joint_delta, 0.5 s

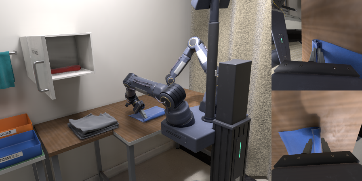R joints -6 47 6 110 -50 33 -39, 444 -113 61, 8 1 -100, -99 -6 -8, 30. L joints 6 82 19 52 -24 101 -63, 454 112 25, -77 -6 -64, 64 5 -77, 5. Torso joints 537. Base. Camera -726 942 665, 81 -52 -28, -55 -83 -6

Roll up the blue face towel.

R477505468522465456544497 L500499500501500498500501 B500500500
